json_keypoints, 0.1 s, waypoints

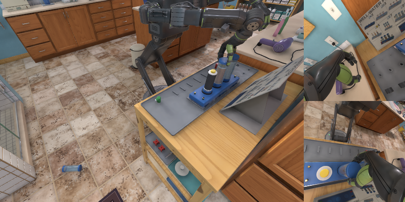R 555 -101 985, 17 -14 -98, -82 53 -22, 51, tips 14 13 124, 24 79 125, 7 80 125, -10 43 56, -22 42 51. L 496 322 1048, 4 0 -100, -100 0 -4, 41, tips 15 -19 124, 23 -74 126, 6 -75 126, -10 -40 66, -22 -39 60. Base. Camera 861 -816 1379, -57 42 -70, 62 78 -3
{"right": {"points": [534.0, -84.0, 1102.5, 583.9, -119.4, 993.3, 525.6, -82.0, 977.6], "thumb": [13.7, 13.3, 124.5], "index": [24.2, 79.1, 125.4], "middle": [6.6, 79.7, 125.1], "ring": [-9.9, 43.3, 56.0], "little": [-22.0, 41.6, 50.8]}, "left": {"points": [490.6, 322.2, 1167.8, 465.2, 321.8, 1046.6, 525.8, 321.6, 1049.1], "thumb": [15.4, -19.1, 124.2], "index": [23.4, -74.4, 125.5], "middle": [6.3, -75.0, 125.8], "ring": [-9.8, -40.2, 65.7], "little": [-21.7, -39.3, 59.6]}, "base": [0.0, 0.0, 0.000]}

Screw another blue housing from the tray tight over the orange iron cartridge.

{"right": {"points": [548.8, -76.7, 1100.6, 564.1, -128.2, 989.7, 548.3, -75.8, 977.4], "thumb": [17.8, 35.7, 121.2], "index": [23.0, 68.9, 123.7], "middle": [6.9, 69.6, 123.2], "ring": [-10.1, 43.1, 55.8], "little": [-21.4, 41.7, 51.5]}, "left": {"points": [491.3, 322.6, 1168.2, 466.2, 322.4, 1047.0, 526.7, 322.1, 1049.6], "thumb": [15.3, -18.5, 124.3], "index": [23.6, -75.2, 125.6], "middle": [6.3, -75.3, 125.8], "ring": [-9.8, -40.2, 65.8], "little": [-21.3, -39.2, 58.9]}, "base": [0.1, 0.0, 0.000]}
